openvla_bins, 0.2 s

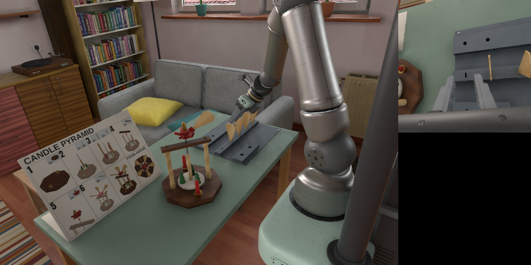R 138 -54 1109, -52 65 55, 57 -21 79, 28. Base. Camera 642, -7 -87 -48

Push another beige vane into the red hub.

135 129 149 144 142 109 64 128 128 128
